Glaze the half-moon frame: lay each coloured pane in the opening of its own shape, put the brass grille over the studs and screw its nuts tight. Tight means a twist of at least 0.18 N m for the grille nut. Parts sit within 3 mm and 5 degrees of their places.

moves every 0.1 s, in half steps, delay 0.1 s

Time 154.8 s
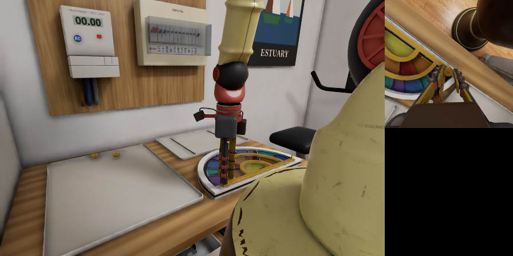C517 R525571381500600500443500418023e538406341

R504498498500604500515
R504498498500566500509
R504498498502526499500
hold
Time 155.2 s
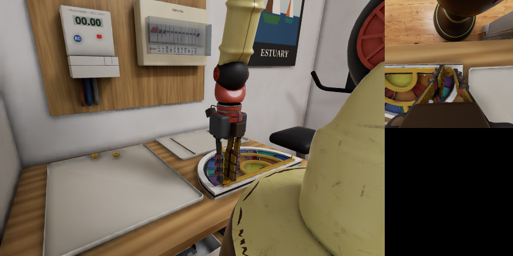C517 R525571381500600500415500447026e538406340

hold
R501496497500500500500
hold
hold
hold
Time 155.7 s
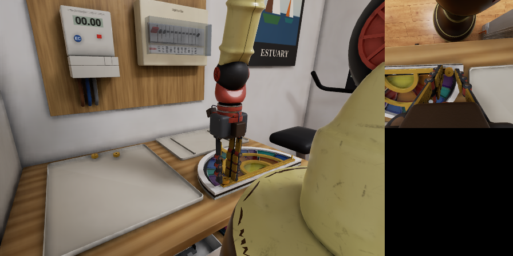C517 R525571381500600500415500447032e538406340

R499506498500484500500
R499512498500462500500
R499510498500430500500
R499502498500406500500
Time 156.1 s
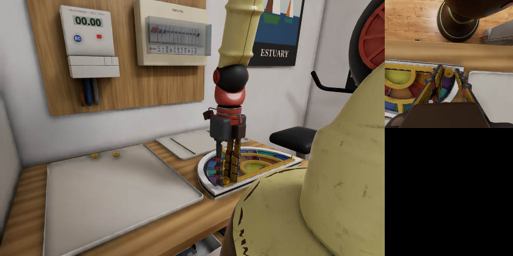C517 R525573381500600500432500426032e537407342

R501498497500392500500
R501496497500390500500
R502496499500388500500
R502498499500388500500
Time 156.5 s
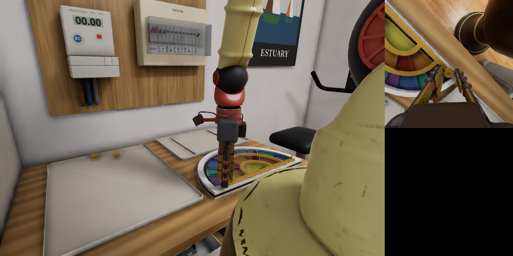C517 R525573381500600500514500401032e537407342

R501498497500388500500
R501496497500390500500
R501496497500390500500
R501498497500388500500
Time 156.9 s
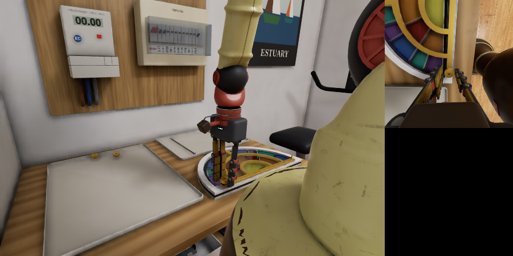C517 R525573381500600500581500441032e537407342

R501498497500388500500
R502496499500388500500
R502496499500390500500
R501496497500390500500
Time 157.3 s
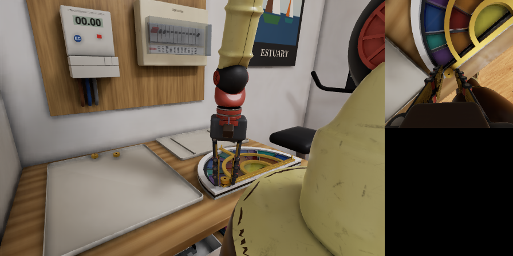C517 R525573381500600500599500517032e537407343

R501498497500388500500
R501498497500388500500
R501498497500390500500
R499496498502390499500
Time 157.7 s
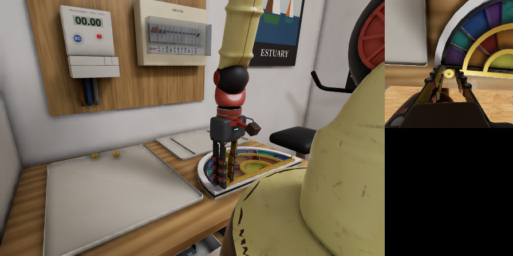C517 R525573381500600500564500577032e537407343

R499496498502388499500
R501496497500388500500
R501498497500388500500
R502498499500390500500
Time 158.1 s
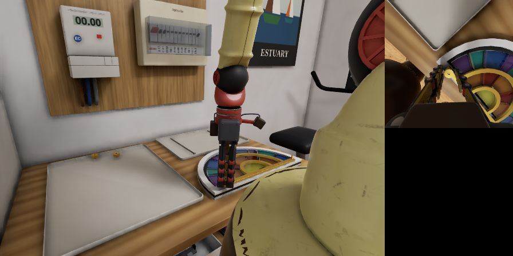C517 R525573381500600500479500598032e537407343

R501498497500390500500
R501496497500388500500
R501496497502388499500
R501496497502388499484
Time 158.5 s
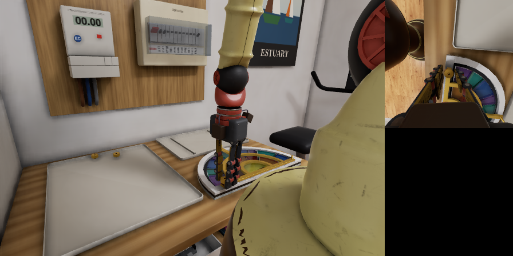C517 R525573381500600500415500553032e537407343

R501498497500390500500
R501498497500396500500
R502498499500434500500
R501496497500474500500
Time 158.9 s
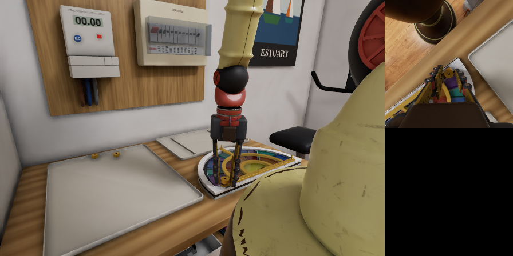C517 R525573381500600500400500498028e537407343

hold
hold
hold
hold
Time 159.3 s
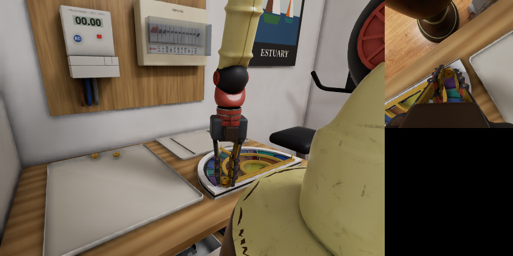C517 R525573381500600500400500496023e537407343

R501496497500546500504
R501496497500592500500
R501496497500612500500
R501496497500614500500
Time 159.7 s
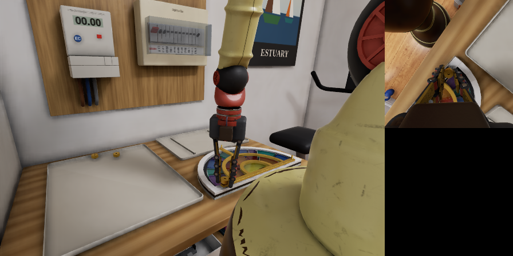C517 R525573381500600500411500546023e537407343

R501496497500614500500
R501496497500614500500
R501496497500614500500
R501496497500614500500
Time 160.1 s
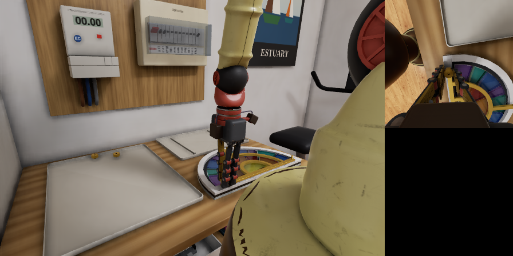C517 R525574381500600500473500596023e537407343

R501496497500614500500
R501496497500614500500
R501496497500616500500
R501496497500616500500
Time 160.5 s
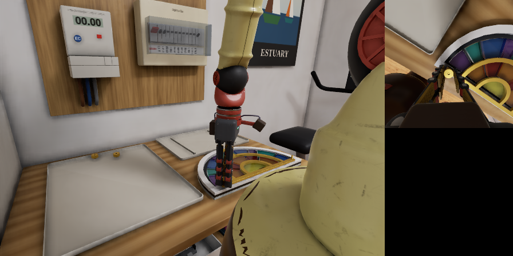C517 R525574381500600500561500579023e537407343

R501496497500614500500
R501496497502614499500
R501496497502614499500
R501496497500614500500
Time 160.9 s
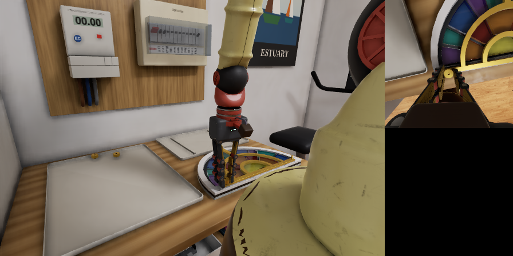C517 R525574381500600500598500519023e537407343

R499496498501614502500
R499496498500614500500
R499496498500614500500
R499494498503614501500
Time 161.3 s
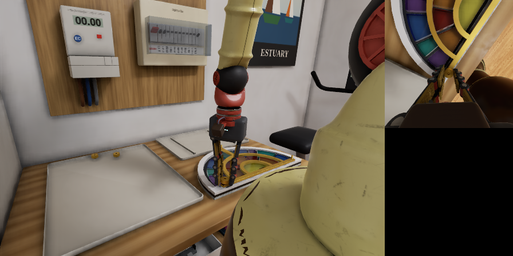C517 R525574381500600500575499433023e537407343

R499494498502614499500
R499494498500614500500
R499494498501616502500
R499494498503616501500
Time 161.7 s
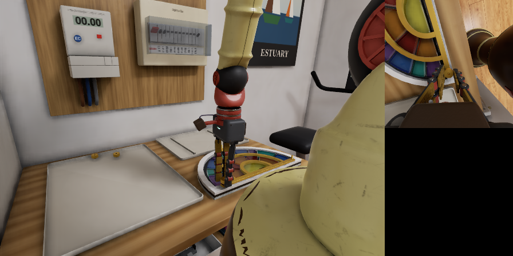C517 R525574381500600500501500400023e537407343

R499494498502614499500
R500494500502614499500
R500494500503614501500
R502494499503606501515
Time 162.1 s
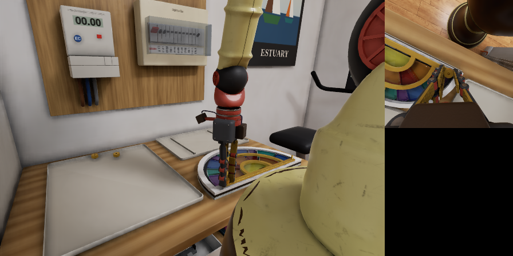C517 R525574381500600500428500430023e537407343

R502494499502568499509
R502494499500528500500
hold
hold
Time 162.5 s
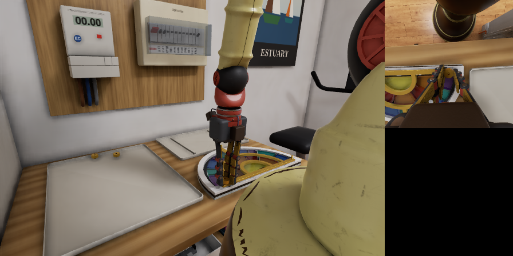C517 R525573381500600500415500447027e537407343

hold
R500498496
hold
hold
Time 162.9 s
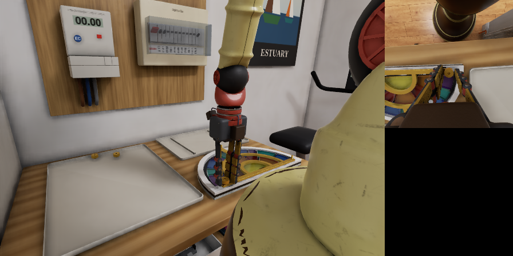C517 R525573381500600500415500447032e537407342

hold
R501498497500454500500
R501498497500410500500
R501496497500390500500
R501496497500390500500
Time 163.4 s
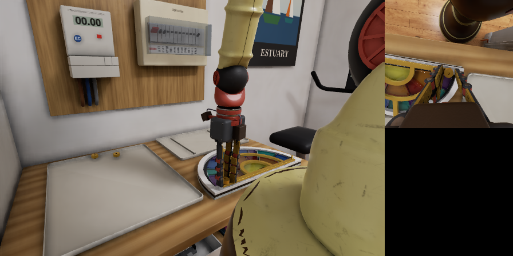C517 R525573381500600500452500412032e537407342

R501496497500388500500
R502498499500388500500
R502498499500388500500
R501498497500388500500
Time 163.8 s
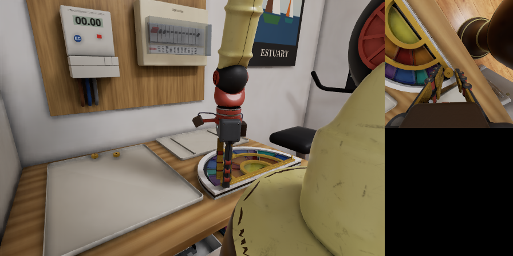C517 R525573381500600500530500405032e537407343

R501496497500388500500
R501496497500388500500
R501496497500388500500
R501498497500388500500
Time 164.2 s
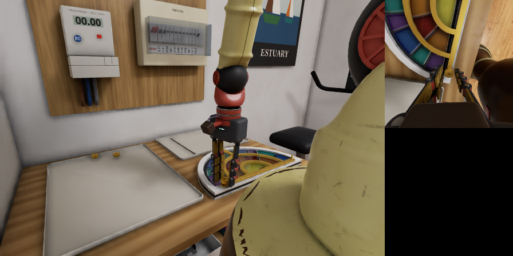C517 R525573381500600500590500456032e537407342

R502498499500388500500
R502496499500388500500
R501496497500390500500
R501496497500390500500
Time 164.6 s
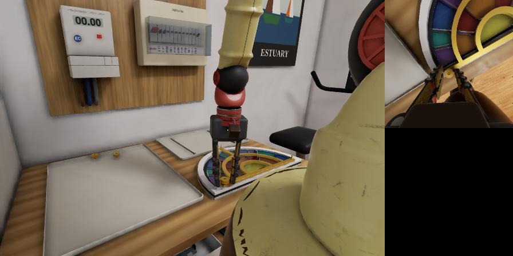C517 R525573381500600500597500524032e537407343

R501498497500388500500
R499498498500388500500
R501498497500388500500
R501496497502388499500
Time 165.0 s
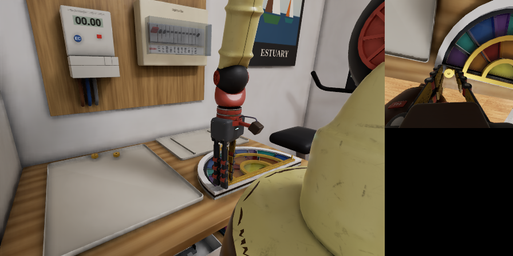C517 R525573381500600500541500591032e537407343

R501496497502388499500
R501496497500388500500
R501498497500388500500
R502498499500388500484
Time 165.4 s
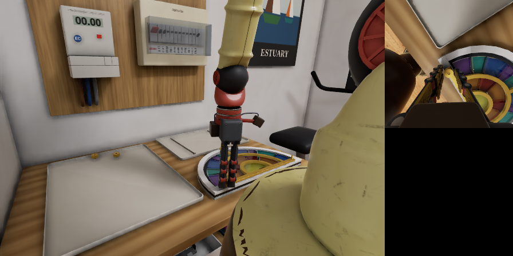C517 R525573381500600500472500596032e537407343

R501498497500388500500
R499496498500396500500
R501498497500434500500
R501498497500474500500
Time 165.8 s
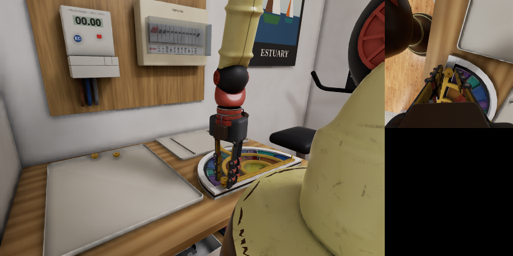C517 R525573381500600500412500548024e537407343

hold
hold
hold
hold
